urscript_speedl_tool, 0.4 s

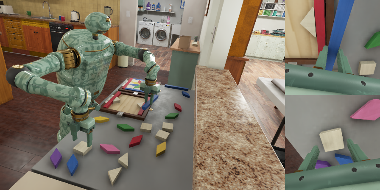R -219 540 629, -1 100 0, 91 1 -41, 69. L 79 511 981, 1 100 0, 89 -1 -45, 23. Base. Camera 592, 4 43 90, 100 -8 0

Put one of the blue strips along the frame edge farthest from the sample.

speedl(in_tool([0.000, 0.000, 0.000, 0.00, 0.00, 0.00]), a=5) # right
rq_move(95) # right
speedl(in_tool([-0.104, -0.173, -0.003, -0.02, 0.05, 1.69]), a=5) # left
rq_move(254) # left
set_base([0.000, 0.000, 0.000])
